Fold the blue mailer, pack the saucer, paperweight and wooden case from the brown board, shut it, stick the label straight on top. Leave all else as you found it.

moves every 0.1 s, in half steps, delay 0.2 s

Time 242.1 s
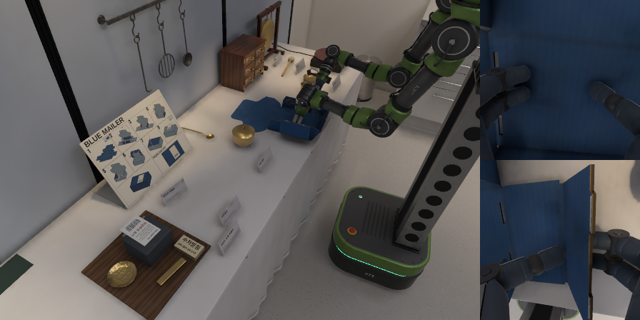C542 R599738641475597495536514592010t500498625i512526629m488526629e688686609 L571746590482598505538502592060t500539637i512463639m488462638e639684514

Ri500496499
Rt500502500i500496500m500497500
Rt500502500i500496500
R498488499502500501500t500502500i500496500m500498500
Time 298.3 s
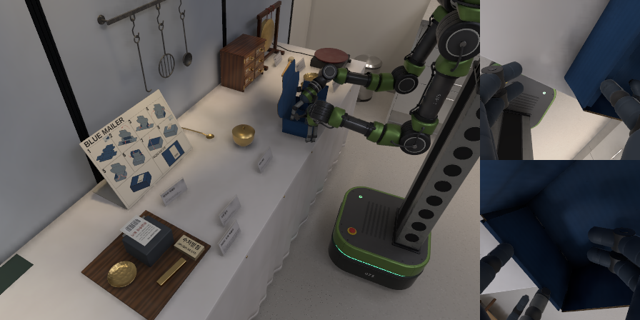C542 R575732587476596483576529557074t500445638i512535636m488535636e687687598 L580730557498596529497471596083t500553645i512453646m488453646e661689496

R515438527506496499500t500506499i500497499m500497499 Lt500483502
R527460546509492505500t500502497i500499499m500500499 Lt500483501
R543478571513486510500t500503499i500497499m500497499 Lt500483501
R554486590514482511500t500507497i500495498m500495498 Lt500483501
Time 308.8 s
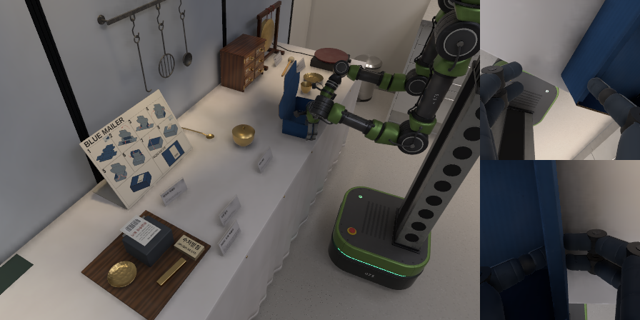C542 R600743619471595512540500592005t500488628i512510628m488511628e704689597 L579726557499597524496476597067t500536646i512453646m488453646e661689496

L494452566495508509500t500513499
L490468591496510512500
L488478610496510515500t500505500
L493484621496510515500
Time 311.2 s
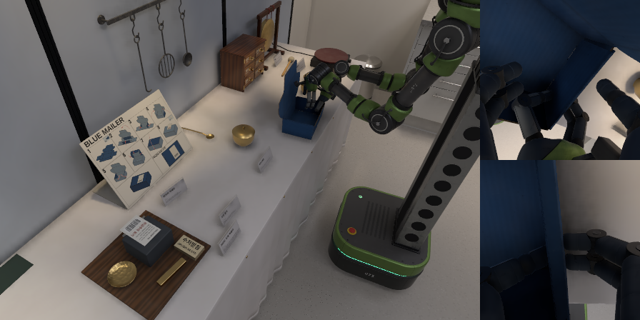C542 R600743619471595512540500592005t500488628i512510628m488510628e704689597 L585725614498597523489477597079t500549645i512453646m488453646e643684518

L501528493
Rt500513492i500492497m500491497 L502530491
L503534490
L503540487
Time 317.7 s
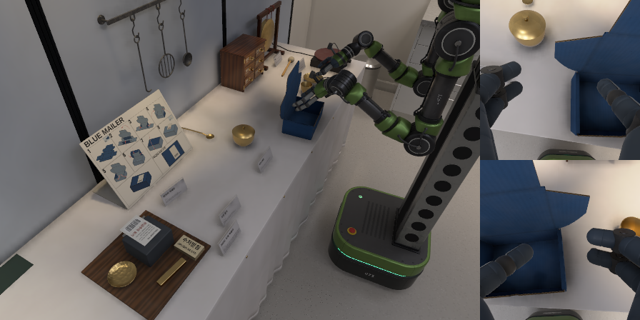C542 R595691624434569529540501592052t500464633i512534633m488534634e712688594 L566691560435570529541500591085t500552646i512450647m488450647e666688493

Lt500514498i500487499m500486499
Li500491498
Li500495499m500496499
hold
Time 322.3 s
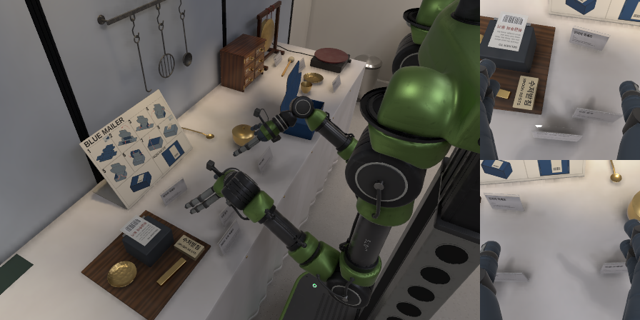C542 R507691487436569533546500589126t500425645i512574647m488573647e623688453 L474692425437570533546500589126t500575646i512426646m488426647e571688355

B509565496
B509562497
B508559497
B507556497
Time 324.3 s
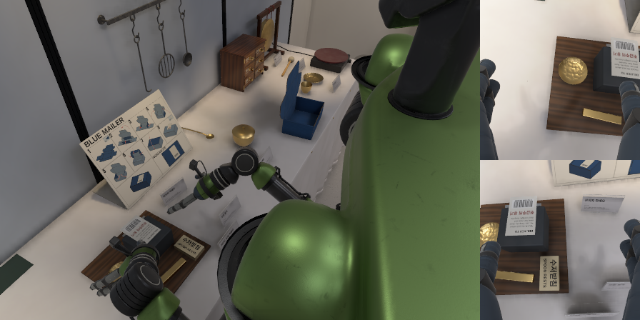C542 R463691426437569535549501587126t500425645i512574647m488573647e576688385 L428692365438570535549500587126t500575646i512426646m488426647e521688289

R494522485493502487500t500512500i500489500m500489500
R492532481489502481500t500511500i500489500m500489500
R490540480487502477500t500511500i500489500m500489500
R490542480484502475500t500511500i500489500m500489500
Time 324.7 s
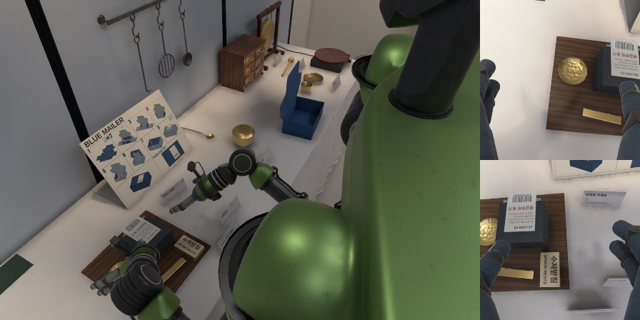C542 R462695424442575533549500587103t500439646i512560647m488559647e574689386 L428692365438570535549500587126t500575646i512426646m488426647e521688289

R492544478484502475500t500511500i500489500m500489500
R490544477484502475500t500503500i500498500m500497500
R490544477485502473500t500512500i500491500m500491500
R490544477485502473500t500501500i500499500m500499500
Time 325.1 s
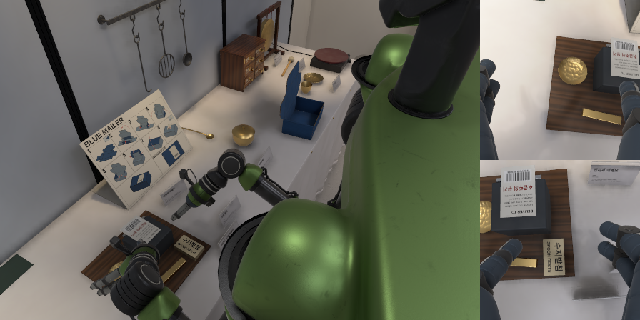C542 R460702421452584527550501586080t500451646i512548647m488548647e569689388 L428692365438570535549500587126t500575646i512426646m488426647e521688289

R490544480485502473500t500512499i500491500m500491500
R490546480484502475500t500498500i500500499m500501500
R492550484487502480500m500501500
R495556486t500495500i500503500
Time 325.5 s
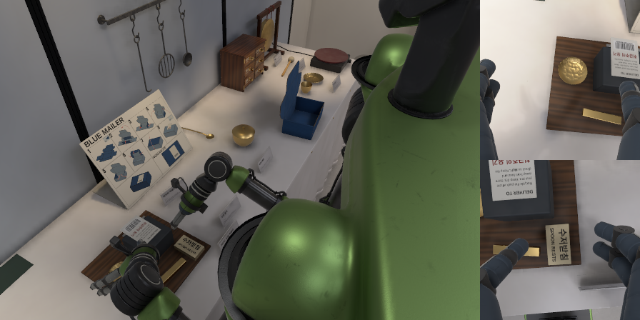C542 R459710417466592520552500586066t500459646i512543647m488542647e563688391 L428692365438570535549500587126t500575646i512426646m488426647e521688289

R499558492496500495500
R501558496
R501546498
R503534500
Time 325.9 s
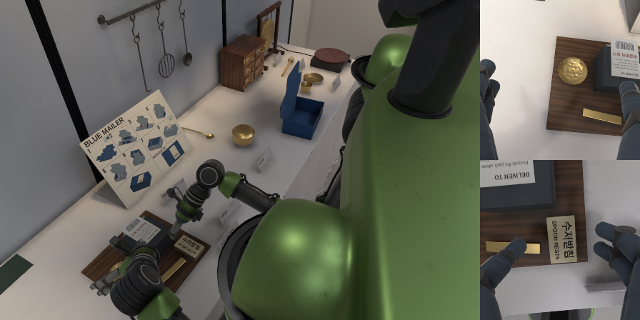C542 R458719415473595516552500585073t500454646i512545647m488544647e560688392 L428692365438570535549500587126t500575646i512426646m488426647e521688289

hold
hold
hold
hold
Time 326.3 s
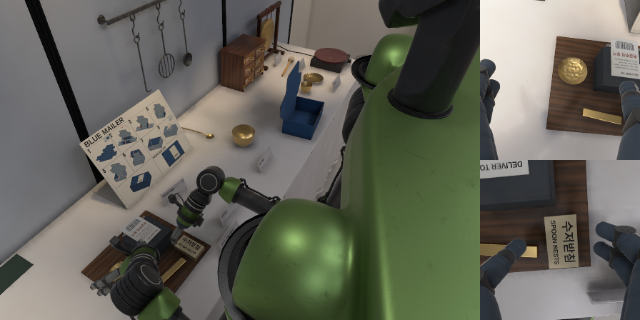C542 R458725415473595516552500585073t500454646i512545647m488544647e561688391 L428692365438570535549500587126t500575646i512426646m488426647e521688289

hold
hold
R498498499
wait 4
R503510500
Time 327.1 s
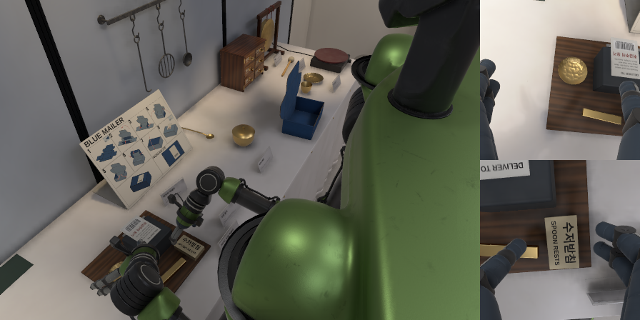C542 R458725415473595516552500585073t500454646i512545647m488544647e561688391 L428692365438570535549500587126t500575646i512426646m488426647e521688289

R503524500
R504550498498502499500
R504570498
R503574500
R503564500
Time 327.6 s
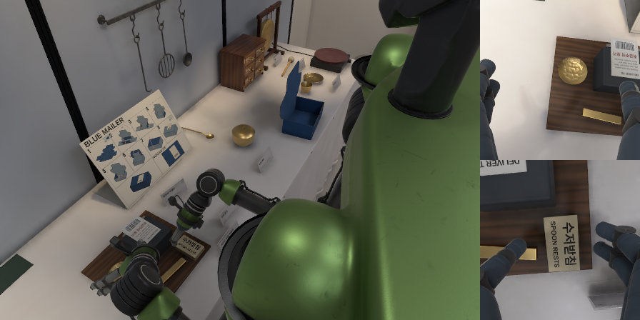C542 R458730415474595516552500585073t500454646i512545647m488544647e562688391 L428692365438570535549500587126t500575646i512426646m488426647e521688289

R501546498
R501532498
R501518498
hold
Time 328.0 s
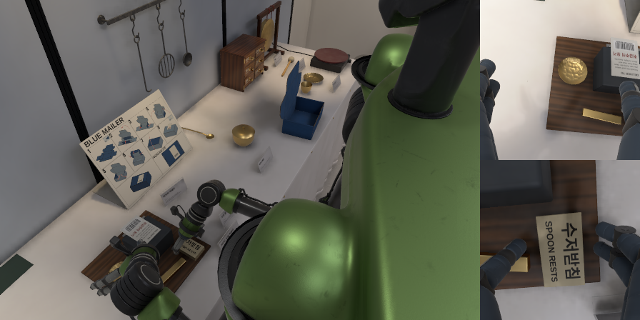C542 R458739415474595516553500585073t500454646i512545647m488544647e563688391 L428692365438570535549500587126t500575646i512426646m488426647e521688289

hold
hold
Rt500504500i500496500m500496500
Rt500512500i500488500m500488500
Rt500512500i500488500
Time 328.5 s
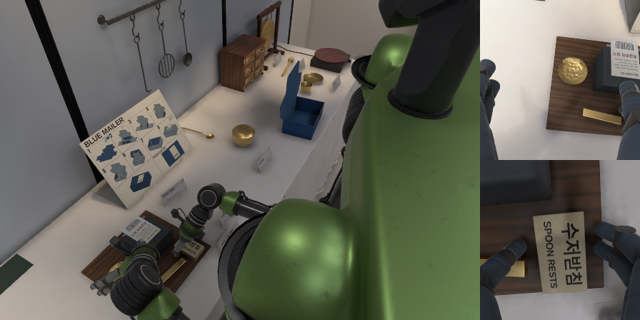C542 R458742415474595516553500585073t500454646i512545647m488544647e563688391 L428692365438570535549500587126t500575646i512426646m488426647e521688289

Rt500512500i500488500m500488500
Rt500503499i500497499m500497499
Rt500511497i500492498m500491498
Rt500521494i500485497m500484496
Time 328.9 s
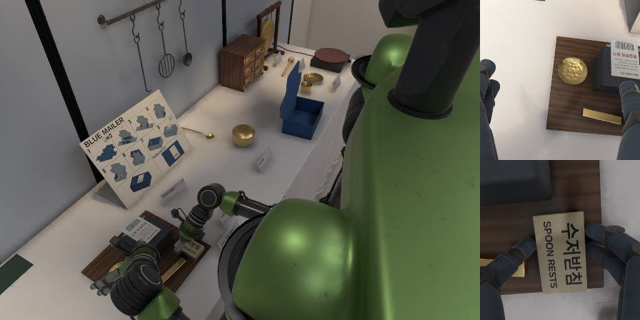C542 R458742415474595516553500585049t500467646i512533647m488533647e563688391 L428692365438570535549500587126t500575646i512426646m488426647e521688289

Rt500526492i500481496m500480495
Rt500524492
R501486498t500525492i500479495m500477494
R501472498
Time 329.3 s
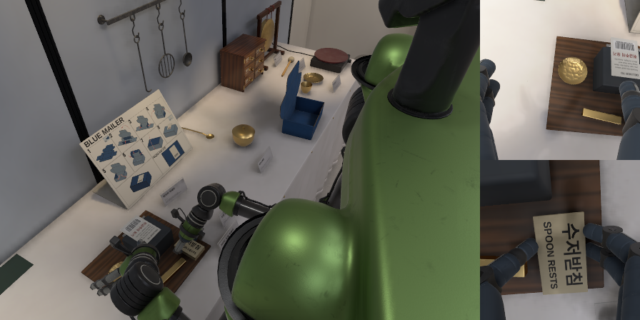C542 R458742415474595516553500585046t500469645i512532646m488532646e563688391 L428692365438570535549500587126t500575646i512426646m488426647e521688289

R500448500
R502428501
R502406501
R503390500
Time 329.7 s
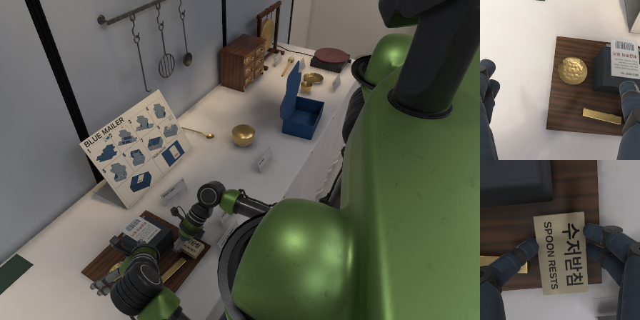C542 R458738415474595516553501585045t500469644i512532646m488532646e563688391 L428692365438570535549500587126t500575646i512426646m488426647e521688289

R507382501
R516382502
R534390509503498502500
R553396513504496505500
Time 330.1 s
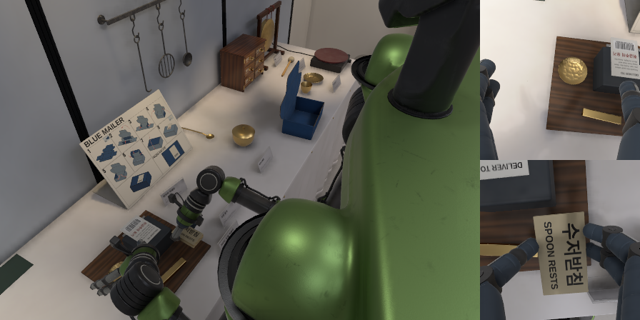C542 R458722415474595516553501585045t500469644i512532646m488532646e561688392 L428692365438570535549500587126t500575646i512426646m488426647e521688289

R568408517505496506500
R574418519505496506500
R563436516505496506500
R546454513
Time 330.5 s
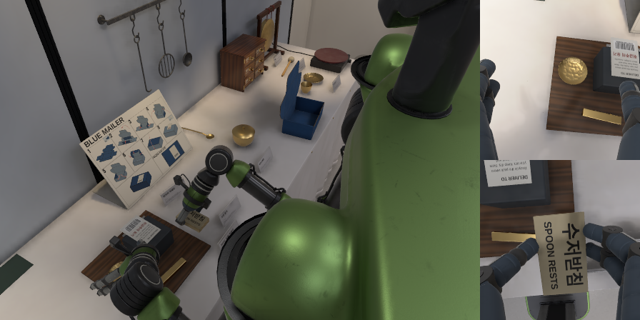C542 R467702417470594517551500586045t500469644i512532646m488532646e563688391 L428692365438570535549500587126t500575646i512426646m488426647e521688289

R525476507
R513488503
hold
hold
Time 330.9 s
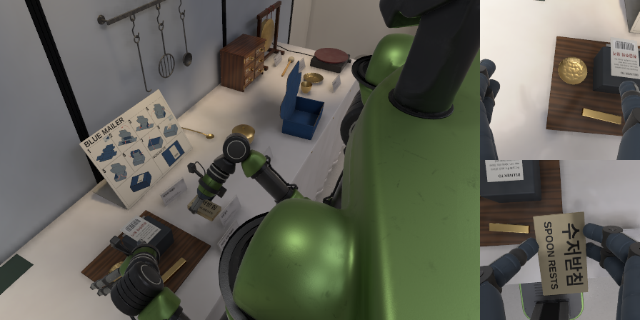C542 R474695420468593518550500587045t500469644i512532646m488532646e565689390 L428692365438570535549500587126t500575646i512426646m488426647e521688289

R501498498
hold
B500498500
B499492500
B498482501
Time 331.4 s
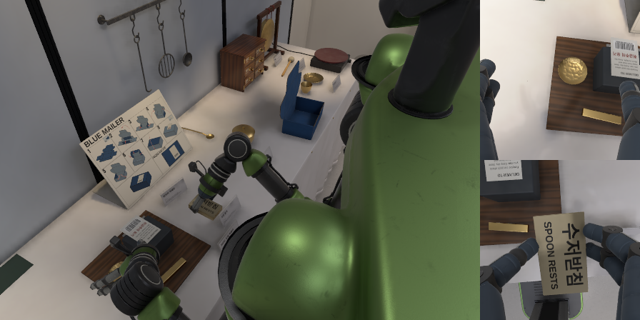C542 R474695420468593518550500587045t500469644i512532646m488532646e566689391 L428692365438570535549500587126t500575646i512426646m488426647e521688289

B497471502
B496461502
B495453502
B494446502
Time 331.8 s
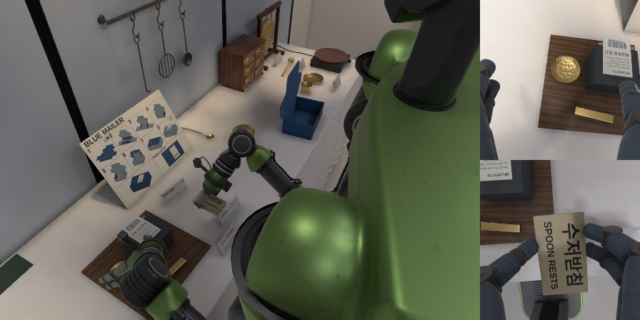C542 R478695426468593519550500587045t500469644i512532646m488532646e569689396 L432692371438570535549499587126t500575646i512426646m488426647e525688294

B494440502
B493435503
B493432503
B493431503
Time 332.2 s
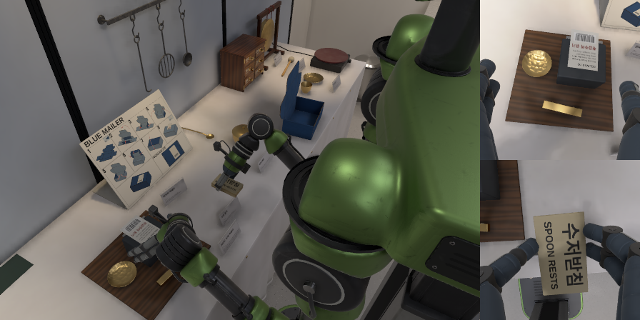C542 R492695445468593518549500587045t500469644i512532646m488532646e582689414 L446692390438570535548500588126t500575646i512426646m488426647e538688312

B493431503
B492431503
B493434503
B493439503
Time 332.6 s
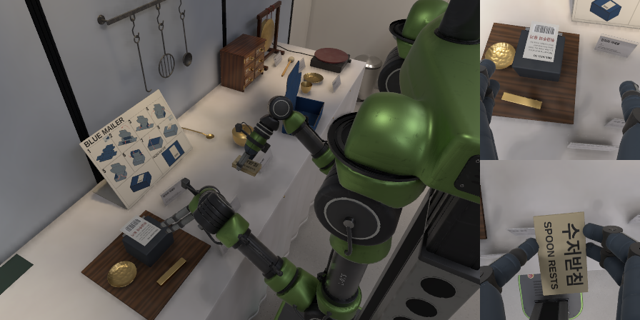C542 R510695472468593518548500588045t500469644i512532646m488532646e602689445 L465692416437570534547500588126t500575646i512426646m488426647e560688342

B494445502
B495451502
B496459502
B497468502
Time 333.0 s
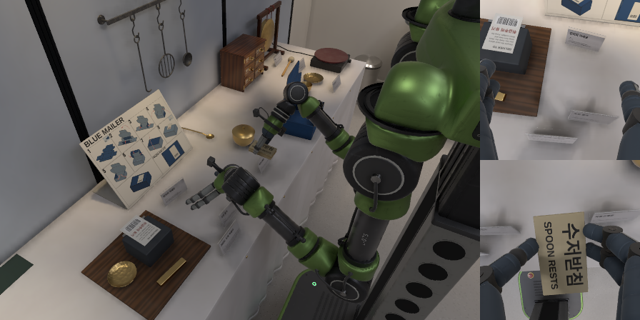C542 R522695490467593517548500588045t500469644i512532646m488532646e613689460 L478691434437570533547500588126t500575646i512426646m488426647e571688358

B498477501
B499487500
hold
hold
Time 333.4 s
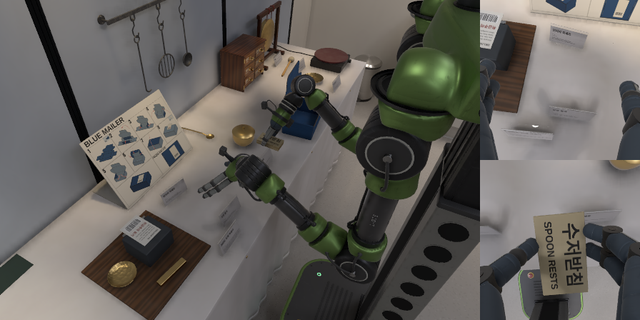C542 R529695500467593517547500588045t500469644i512532646m488532646e621689474 L485691444437570533546500589126t500575646i512426646m488426647e580688371

hold
hold
hold
L496502492501492496500t500497500i500504500m500503500
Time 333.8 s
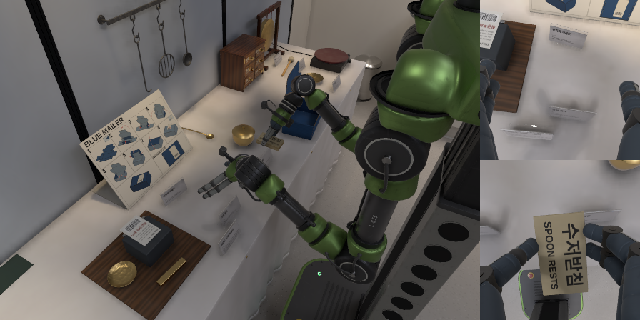C542 R528695499467593517547500588045t500469644i512532646m488532646e621689473 L484692443437570533546500589126t500575646i512426646m488426647e579688370

L489508479503482490500t500488500i500512500m500512500
L479514466503472482500i500512500
L472518458503466480500t500489499i500511499m500510499
L470520454504464478500t500490500i500511500m500510500
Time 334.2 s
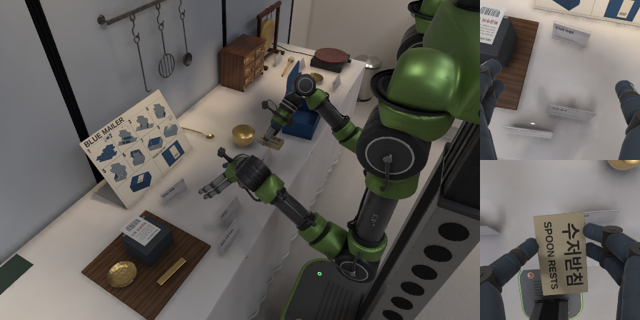C542 R529695500467593517547500588045t500469644i512532646m488532646e621689474 L483692442437572530541497591116t500568646i512434647m488435647e579688371

Rt500524493i500479494 L468522453506462476500t500489500i500512500m500511500
L470522451506462476500t500488500i500512500m500512500
L470520451504462475500t500489500i500512500m500511500
L470520451504462475500t500489500i500512500m500512500
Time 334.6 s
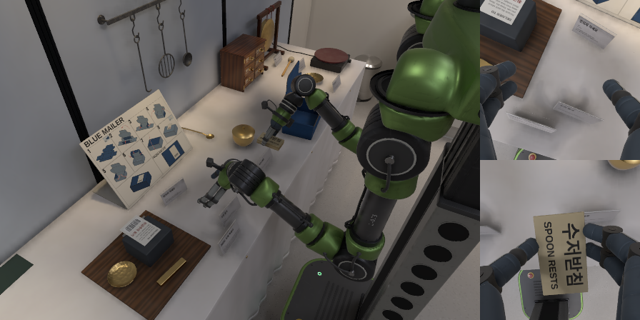C542 R529695500467593517547500588045t500469644i512532646m488532646e621689474 L478696434442579520521491597090t500554646i512448647m488447647e578689372

L468520453504460475500t500489500i500512500m500512500
L468522453504460475500t500489500i500512500m500512500
L467520451504460478500t500488500i500505500m500511500
L467520451504462478500t500495500i500505500m500505500
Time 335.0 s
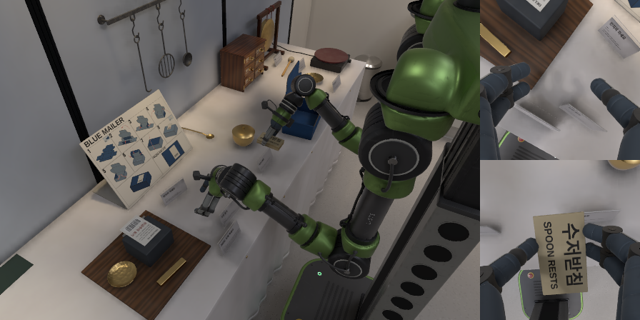C542 R529695500467593517547500588045t500469645i512532646m488532646e621689474 L472701425452587509494486599058t500539646i512464647m488463647e574689374

L467520451504462478500i500501500m500501500
L467520451504462475500t500494498i500507499m500505499
L470522451504462475500t500497500i500503500m500502500
L468522450504460475500t500493499i500505499m500505499
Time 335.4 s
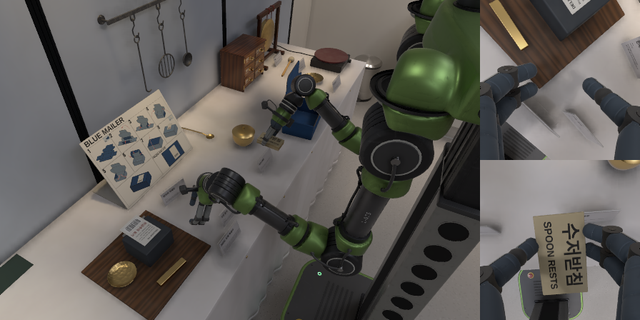C542 R529695500467593517547500588045t500469645i512532646m488532646e621689474 L467704417462592503473486595048t500533646i512468647m488468647e570689375

L468522450503460477500t500501500i500499500m500499500
L467520451504462478500t500502500m500499500
L467520451506462476500
L467520451506462476500
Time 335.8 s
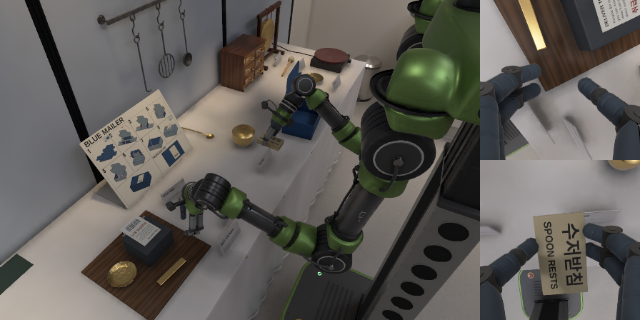C542 R529695500467593517547500588045t500469645i512532646m488532646e621689473 L462708409475597498450489586040t500529645i512471646m488471646e563688376

L467522451504462475500
L471524455503462477500
L473530459503464477500
L480544470502474484500
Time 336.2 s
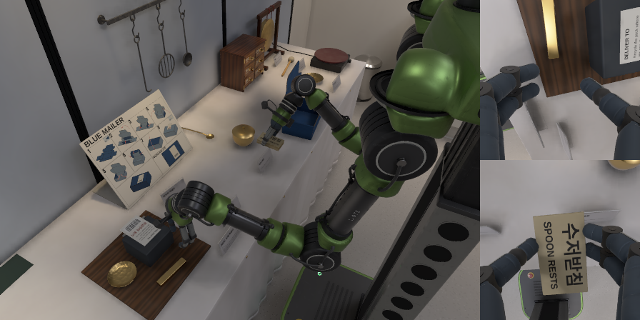C542 R529695500467593517547500588045t500469645i512532646m488532646e621689473 L456713400492600498430496571043t500531645i512470646m488471646e554686377

L487560477502484491500
L494562488
L501552493
L501532498
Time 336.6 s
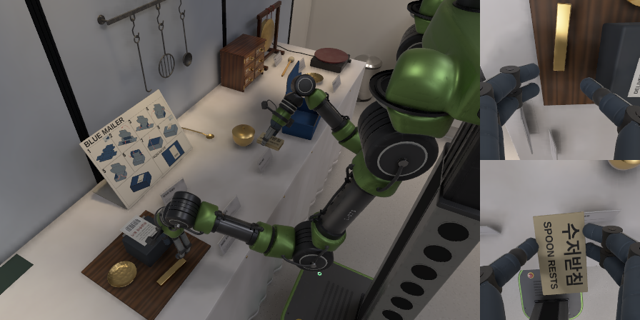C542 R529695500467593517547500588045t500469645i512532646m488532646e621689473 L453721396499600499421500562043t500531645i512470646m488471646e551686376

hold
hold
hold
hold
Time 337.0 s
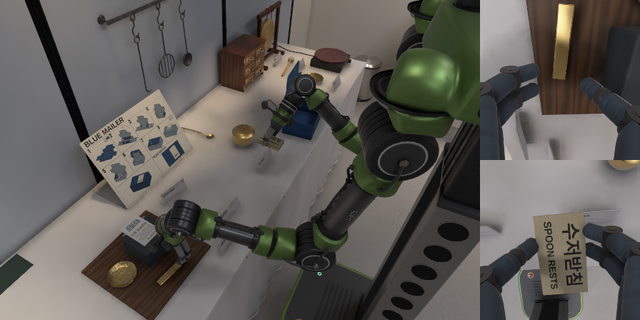C542 R529695500467593517547500588045t500469645i512532646m488532646e621689473 L453726396499600499421500562043t500531645i512470646m488471646e552686376

hold
hold
L501498498
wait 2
L500510497
L500524497
L498550496
L498570496
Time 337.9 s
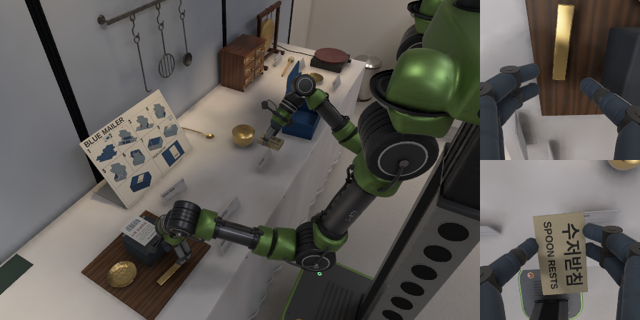C542 R529695500467593517547500588045t500469645i512532646m488532646e621689473 L453727395499600498421500562043t500531645i512470646m488471646e552686376

L500574497
L501564498
L501548498
L503534500
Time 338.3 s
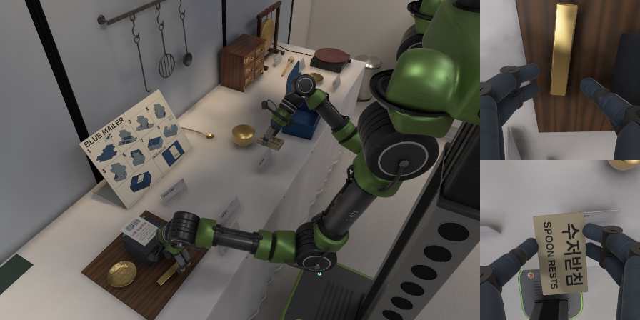C542 R529695500467593517547500588045t500469645i512532646m488532646e621689473 L452737395499600499421500562043t500531645i512470646m488471646e552686376

L503518500
L503508500
hold
hold
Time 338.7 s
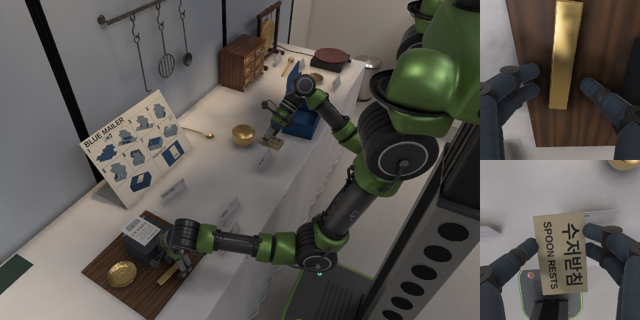C542 R529695500467593517547500588045t500469645i512532646m488532646e621689473 L452743395499600498421500562043t500531645i512470646m488471646e553686376

hold
Lt500492500i500508500m500508500
Lt500489500i500511500m500511500
Lt500489500i500511500m500512500
Lt500489500i500511500m500512500
Lt500497500i500502500m500502500
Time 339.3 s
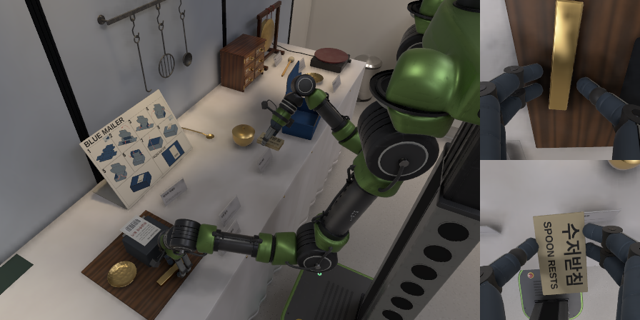C542 R529695500467593517547500588045t500469645i512532646m488532646e621689473 L452743395499600498421500562028t500523645i512478646m488478646e553686376

Lt500490496i500506498m500506497
Lt500482491i500513495m500514494
Lt500477488i500517492m500518492
L501490498t500479490
